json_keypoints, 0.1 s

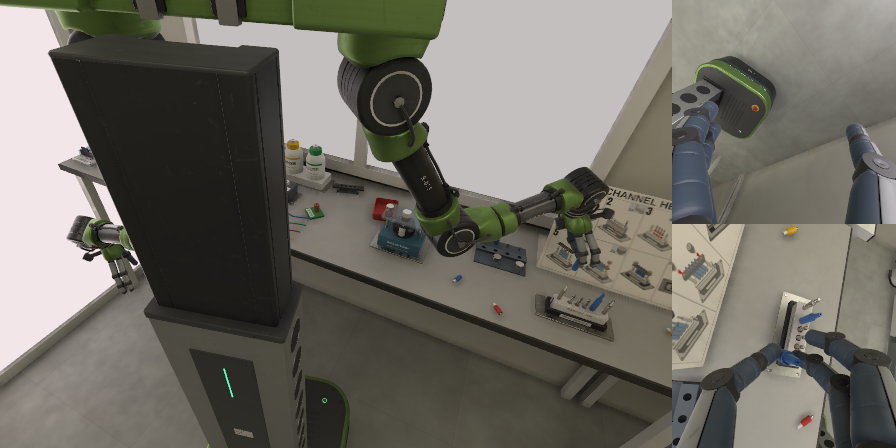R 322 -799 1013, -28 -43 -86, -95 -4 32, 16, tips 0 -12 145, 12 30 146, -12 13 148. L 195 548 764, -4 -24 -97, 87 47 -15, 126, tips 0 75 145, 12 -74 147, -12 -74 147. Base. Camera -487 -251 1663, 77 13 -63, 19 -98 4
{"right": {"points": [355.0, -747.7, 1116.6, 338.7, -798.3, 1007.6, 305.0, -799.6, 1019.0], "thumb": [0.0, -11.5, 145.2], "index": [11.5, 29.6, 146.4], "middle": [-11.5, 12.8, 148.4]}, "left": {"points": [199.8, 577.0, 880.8, 258.6, 582.8, 753.4, 131.9, 513.5, 775.5], "thumb": [0.0, 75.2, 145.4], "index": [11.5, -74.1, 146.5], "middle": [-11.5, -74.1, 146.5]}, "base": [0.0, 0.0, 0.000]}

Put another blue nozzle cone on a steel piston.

{"right": {"points": [310.0, -777.5, 1119.2, 281.9, -826.6, 1012.8, 262.0, -826.0, 1019.9], "thumb": [0.0, -9.4, 144.9], "index": [11.5, 29.8, 146.4], "middle": [-11.5, 8.4, 146.8]}, "left": {"points": [200.0, 576.9, 880.9, 258.8, 582.7, 753.4, 132.0, 513.4, 775.6]}, "base": [0.0, 0.1, 0.000]}
